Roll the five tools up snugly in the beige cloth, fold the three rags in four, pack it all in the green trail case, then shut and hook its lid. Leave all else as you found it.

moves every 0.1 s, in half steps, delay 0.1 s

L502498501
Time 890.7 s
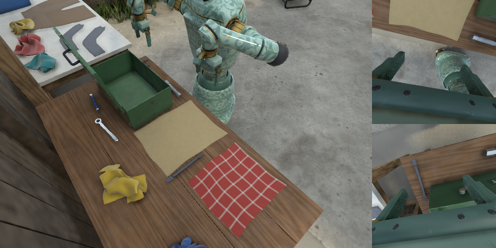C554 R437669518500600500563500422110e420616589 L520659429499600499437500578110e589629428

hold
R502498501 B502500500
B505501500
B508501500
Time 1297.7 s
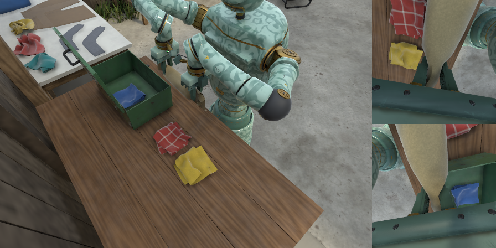C554 R477651430500600500424500435020e448599497 L507651392500600500576500565022e561612346

B501495500
hold
B500499500
B500499500
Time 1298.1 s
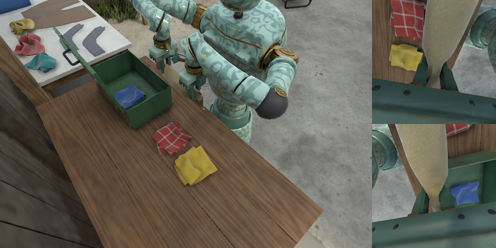C554 R475651431500600500424500435020e446599498 L505651394500600500576500565022e559612347

B500498500
B500497500
B500496500
B501495500
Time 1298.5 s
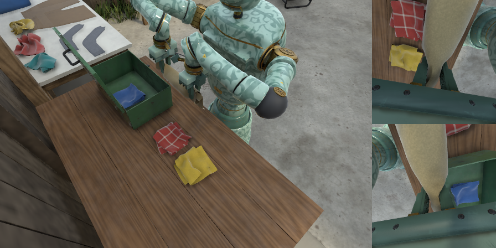C554 R475651432500600500424500435020e446599498 L505651394500600500576500565022e559612348

B501494500
B501493500
B501492500
B501491500
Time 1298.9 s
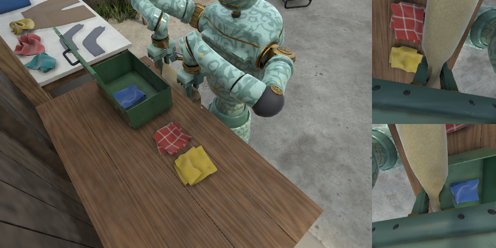C554 R473651433500600500424500435020e444599500 L503651396500600500576500565022e557612349

B501490500
B501489500
B501489500
B501490500
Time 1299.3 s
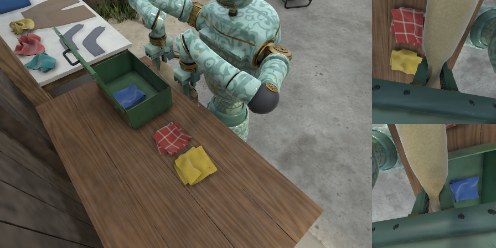C554 R470651437500600500424500435020e441599503 L500651399500600500576500565022e554612352

B501490500
B501490500
B501490500
B501491500
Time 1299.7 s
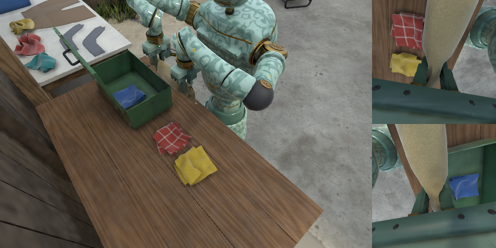C554 R467651440500600500424500435020e438599506 L497651402500600500576500565022e551612355

B501492500
B501493500
B501494500
B501496500
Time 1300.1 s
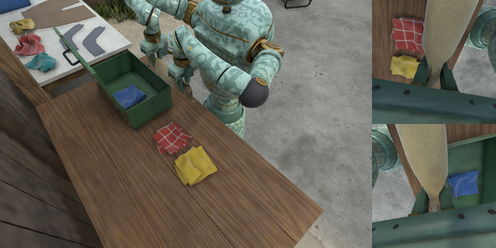C554 R465651442500600500424500435020e435599509 L495651405500600500576500565022e548612358

B500497500
hold
hold
B501499500
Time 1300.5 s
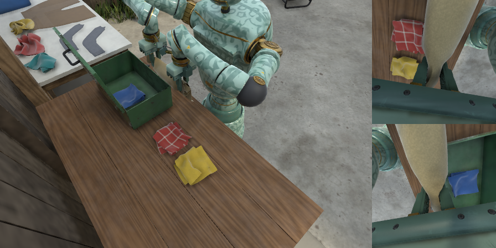C554 R464651443500600500424500435020e434599510 L494651406500600500576500565022e547612359

B501497500
B500496500
B500495500
B501494500
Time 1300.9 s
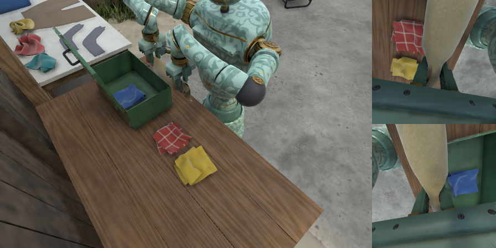C554 R463652444500600500424500435020e434599511 L493651406500600500576500565022e547612360

B501493500
B501492500
B501491500
B501490500
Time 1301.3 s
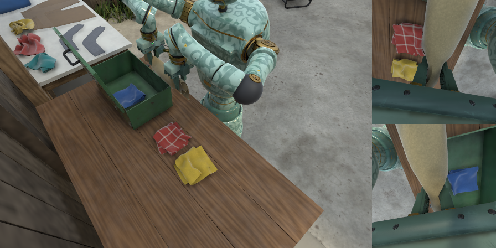C554 R461652446500600500424500435020e431599513 L491651408500600500576500565022e544612362

B501489500
B501489500
B502490500
B502490500
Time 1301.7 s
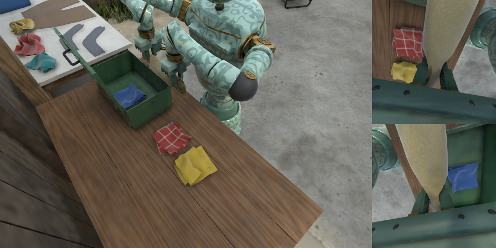C554 R458651449500600500424500435020e428599516 L488651412500600500576500565022e541612365

B501490500
B501490500
B501491500
B501492500
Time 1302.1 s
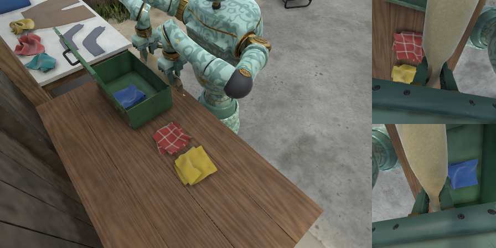C554 R455651452500600500424500435020e425599519 L485651415500600500576500565022e538612368

B501493500
B500494500
L501496503 B500495500
B501497500
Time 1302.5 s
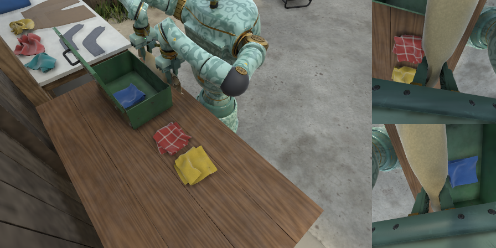C554 R452652454500600500424500435020e423599521 L482651417500600500576500565022e536612370

B501498500
hold
B500499500
B500498500
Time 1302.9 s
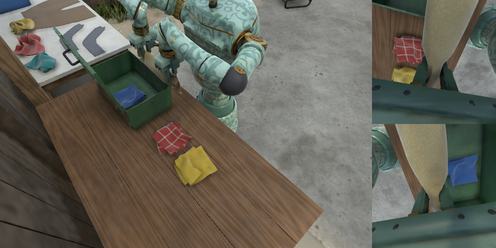C554 R451652455500600500424500435020e422599522 L482651417500600500576500565022e535612371

B500497500
B500495500
B501494500
B501493500
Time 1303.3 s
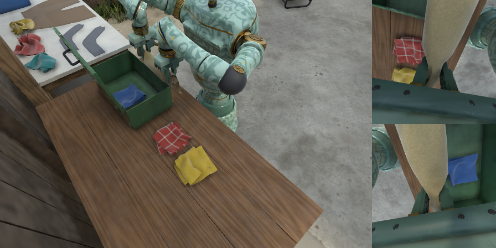C554 R451651456500600500424500435020e421599523 L481651419500600500576500565022e534612372

B501492500
B501491500
B501490500
B501490500
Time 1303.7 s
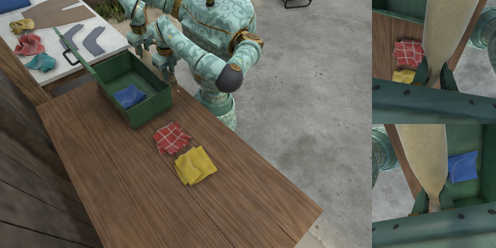C554 R448651458500600500424500435020e419599525 L478651421500600500576500565022e532612374

B501490500
B501489500
B501489500
B501490500
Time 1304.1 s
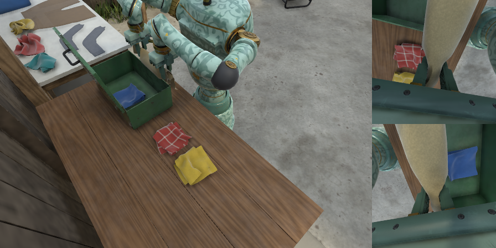C554 R445651462500600500424500435020e416599528 L475651424500600500576500565022e529612378

B501490500
B501491500
B501492500
B501493500
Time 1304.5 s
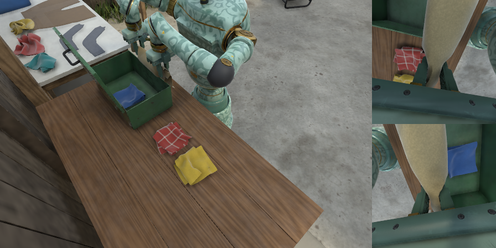C554 R442651465500600500424500435020e413599531 L472651427500600500576500565022e526612381

B501494500
B501495500
B501496500
B500497500
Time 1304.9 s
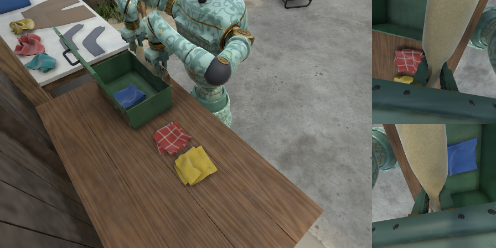C554 R440651467500600500424500435020e411599533 L470651429500600500576500565022e524612382

hold
hold
B500498500
B501497500
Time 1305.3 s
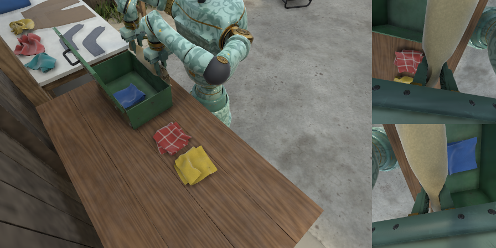C554 R440651467500600500424500435020e410599534 L470651430500600500576500565022e523612383

B501496500
B501494500
B501493501
B501492500
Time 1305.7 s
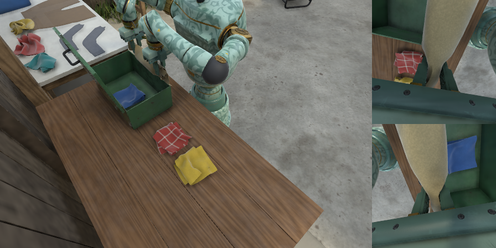C554 R438651468500600500424500435020e409599535 L469651431500600500576500565022e522612384

B501491500
B501491500
B501490500
B501490500
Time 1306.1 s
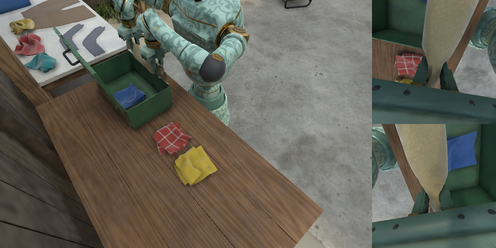C554 R436651471500600500424500435020e406599538 L466651434500600500576500565022e519612387

B501490500
B501489500
B501489500
B501490500
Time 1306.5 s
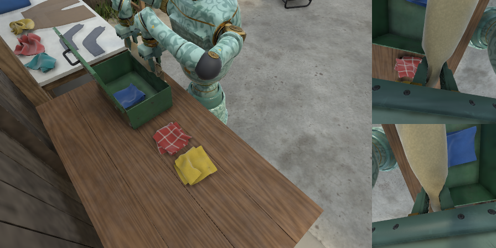C554 R433651474500600500424500435020e403599541 L463651437500600500576500565022e516612390

B501491500
B501492500
B501492500
B501493500
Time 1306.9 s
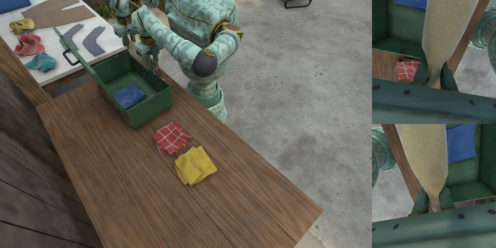C554 R430651477500600500424500435020e400599544 L460651440500600500576500565022e513612393

B501494500
B500496500
B500497500
hold
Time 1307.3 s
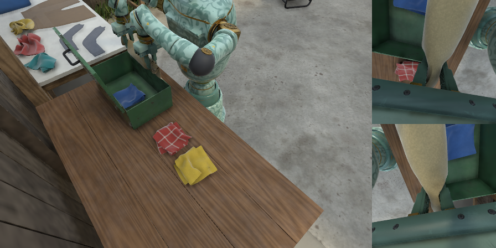C554 R428652479500600500424500435020e399599546 L458651441500600500576500565022e512612395

hold
B500499500
B500497500
B501496500
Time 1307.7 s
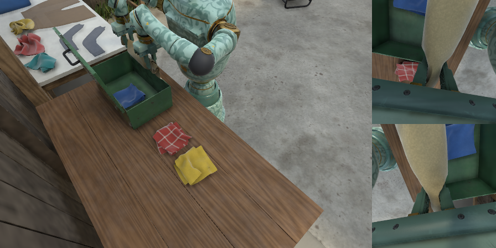C554 R428651479500600500424500435020e398599546 L458651442500600500576500565022e511612395

B501495500
B501494500
B501493500
B501492500
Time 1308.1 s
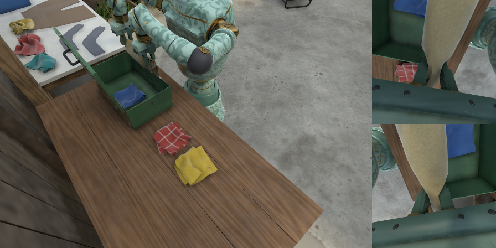C554 R426651481500600500424500435020e397599547 L456651443500600500576500565022e510612397

B501491500
B501490500
B501490500
B501489500
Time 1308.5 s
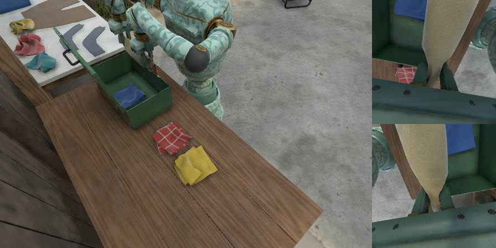C554 R423651483500600500424500435020e394599550 L454651446500600500576500565022e507612399

B501489500
B501490500
B501490500
B501490500
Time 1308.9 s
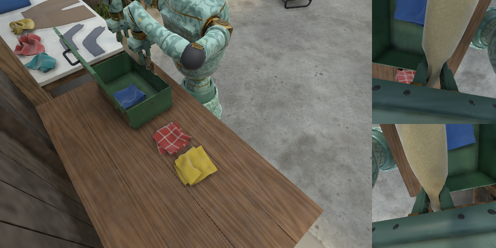C554 R420651487500600500424500435020e391599553 L450651449500600500576500565022e504612403

B501491500
B501492500
B501493500
B501494500
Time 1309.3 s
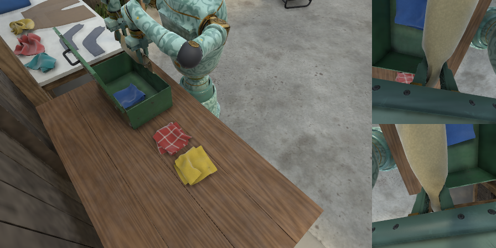C554 R417651490500600500424500435020e388599556 L448651452500600500576500565022e501612405

B501495500
B500496500
B500497500
hold
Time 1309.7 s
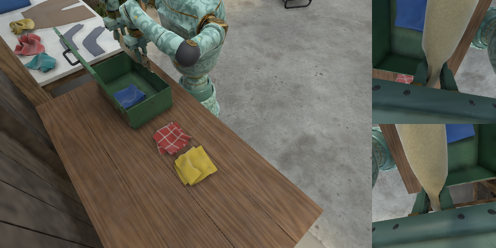C554 R416652491500600500424500435020e386599558 L446651454500600500576500565022e499612407

B500498500
B501497500
B501497500
hold
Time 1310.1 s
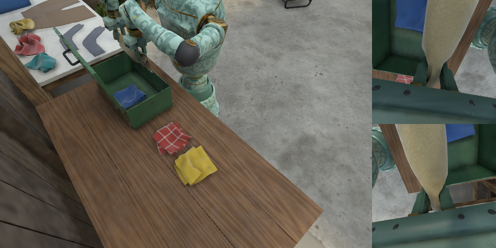C554 R415651492500600500424500435020e386599558 L445651454500600500576500565022e499612408

hold
hold
hold
hold
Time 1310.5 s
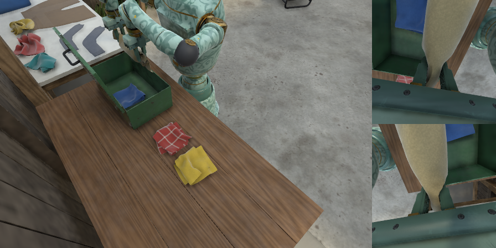C554 R415651492500600500424500435020e385599559 L445651454500600500576500565022e498612408

hold
hold
hold
hold
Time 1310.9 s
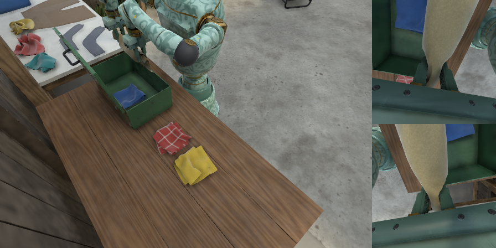C554 R415651492500600500424500435020e385599559 L445651454500600500576500565022e498612408

hold
hold
R500508496 L497510496503500499500
R496522491502498496500 L493524492504500497500
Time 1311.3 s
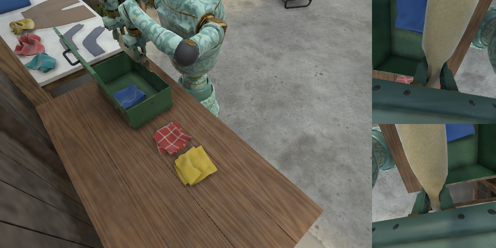C554 R415651492500600500424500435020e385599559 L445651454500600500576500565022e498612408

R492536485504498496500 L490536488504498496500
R488546483504498496500 L489544486504498496500
R490548484503500495500 L489548486504500496500
R492548485503500495500 L488548487504500496500
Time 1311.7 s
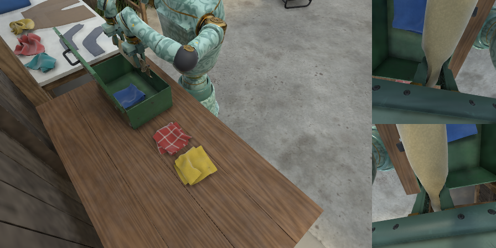C554 R413659489503600503424504435019e384603555 L443658452503600503576496565022e498618407

R491550487504500496500 L489548490504500496500
R490550488504498496500 L491550491504500496500
R492550489503498495500 L490550493506500496500
R493550492504500493500 L490550493506500496500e495548502
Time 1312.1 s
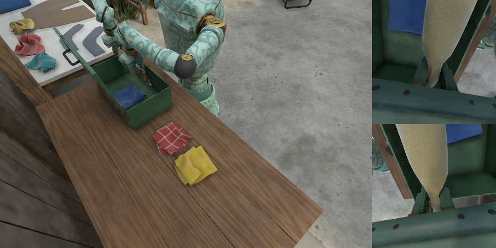C554 R410670486506600506424509435019e383610552 L441669449507600506576490565022e497627406

R491550491505500494500 L491550495504500496500e494548504
R492550494505498494500 L491550495504500496500
R494550495504498496500 L493550496505500494500
R496552496504500496500 L495550497505500494500
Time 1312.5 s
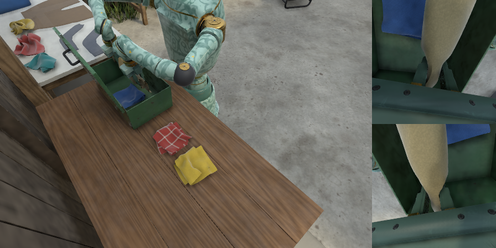C554 R408681484511599510425515436019e382616548 L438681447511599510575485564022e495636407

R499552497505500494500 L500552500504500496500
R502552501504500493500 L503552504504500496500
R506550505504500493500 L505550507507500495500
R509548509505500494500 L511546510507500495500
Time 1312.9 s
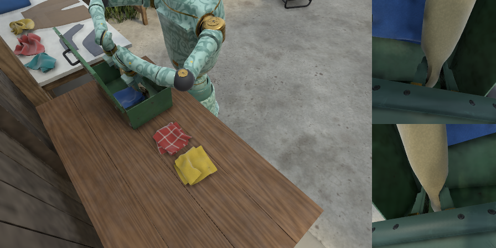C554 R408693484515598514426521436019e382624545 L438693447516598514574479564022e495644408

R523538516 L522538518504500496500
R535528524502498496500 L534528526
R537522528 L535522529
R532522525501500498500 L531520527503500499500e516526499
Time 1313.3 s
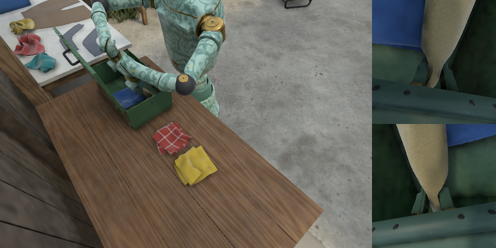C554 R412702487518597517427525437019e382629545 L442702450519597517573475563022e497650409

R524518519 L525518522
R520514514 L517512515
L511504510
hold
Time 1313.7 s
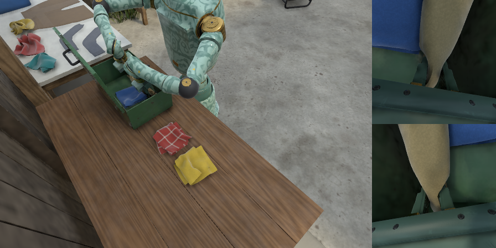C554 R417706491519597517427526437019e381633547 L447706454519596518573474563022e500655408

R503496499
L500498500
hold
hold
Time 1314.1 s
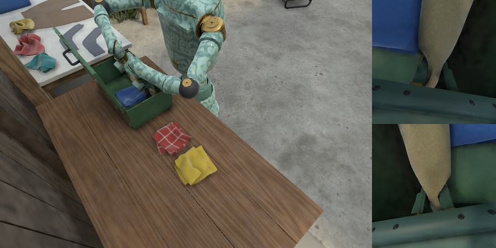C554 R417707492519597517427526437019e381633547 L447706455519596518573474563022e500655408

hold
hold
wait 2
R501498498
R501500498 L500500500
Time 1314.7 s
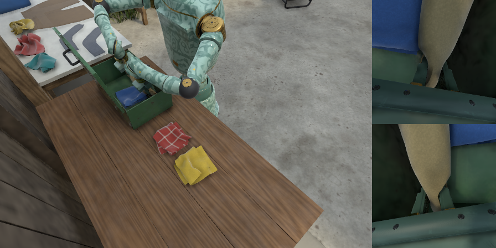C554 R418707492519597517427526437019e381633547 L447707455519596518573474563022e500655408

R502502501 L500502500
R502504501 L502504501
R500504500 L502504501
R500504500 L500504500498500499500
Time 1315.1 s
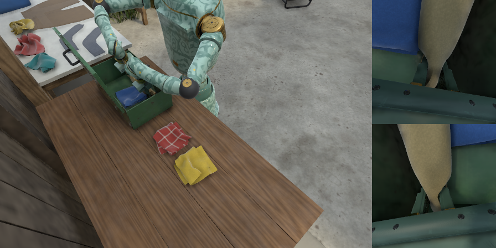C554 R418708492519597517427526437019e381633547 L447707455519596518573473563022e500656408

R502506501 L500504500
R502506501 L502504501
R503506499 L502506501
R502496501 L500498500
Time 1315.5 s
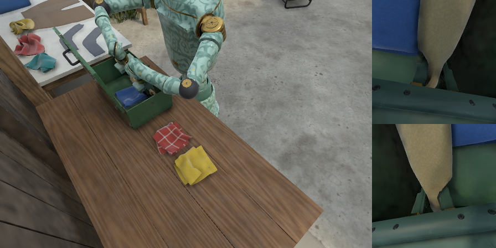C554 R418709492519597517427526437019e381634547 L447709455520596517573474563022e500656409

hold
R500496500
L502500501
hold
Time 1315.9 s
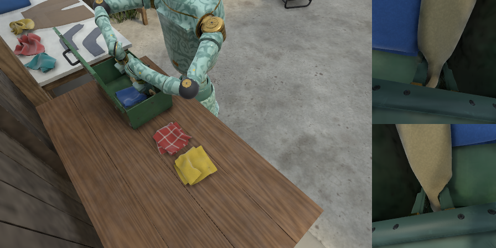C554 R418709492519597517427526437019e381634547 L447708454520596518573474563022e500656409

hold
hold
R502500501 L502502501
R502504501500500500511 L502504501499500502510
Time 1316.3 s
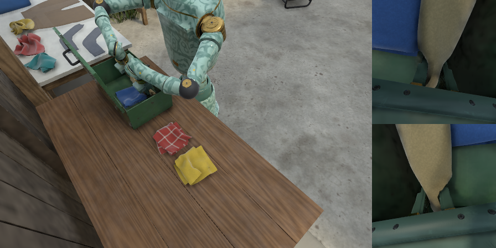C554 R418709492519597517427526437019e381634547 L447709455520596518573474563022e500656409

L502502501500500500508
hold
hold
hold
